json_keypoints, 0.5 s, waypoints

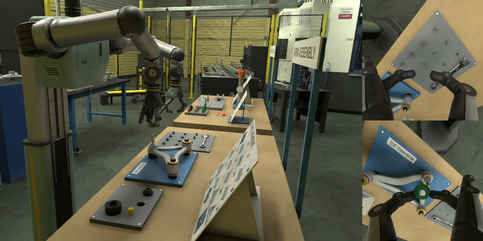R 382 72 164, 0 -1 -100, -72 69 0, 26, tips 0 -24 129, 23 87 141, 0 20 130, -23 88 141. L 372 414 149, -1 0 -100, 72 70 -1, 27, tips 0 23 129, 23 -101 131, 0 -21 130, -23 -102 129. Base. Camera 857 -1073 499, -28 93 -24, 96 29 3
{"right": {"points": [382.9, 72.4, 283.6, 399.1, 55.8, 163.6, 365.6, 87.8, 163.6], "thumb": [0.0, -23.8, 129.1], "index": [23.0, 87.3, 141.2], "middle": [0.0, 20.3, 130.5], "ring": [-23.0, 87.9, 140.8]}, "left": {"points": [373.0, 413.4, 268.5, 388.5, 430.2, 148.4, 354.8, 397.5, 148.7], "thumb": [0.0, 23.3, 128.6], "index": [23.0, -100.6, 131.0], "middle": [0.0, -21.3, 130.5], "ring": [-23.0, -102.2, 129.3]}, "base": [0.0, 0.0, 0.000]}

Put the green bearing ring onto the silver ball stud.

{"right": {"points": [379.2, 93.6, 274.3, 390.0, 82.7, 154.3, 367.5, 104.9, 154.4], "thumb": [0.0, -16.9, 126.1], "index": [23.0, 88.9, 140.2], "middle": [0.0, 10.3, 126.4], "ring": [-23.0, 89.7, 139.2]}, "left": {"points": [373.1, 413.0, 268.6, 388.4, 429.6, 148.5, 355.0, 397.2, 148.8], "thumb": [0.0, 22.7, 128.6], "index": [23.0, -103.5, 129.0], "middle": [0.0, -21.4, 130.3], "ring": [-23.0, -101.5, 129.9]}, "base": [-0.1, 0.2, 0.000]}
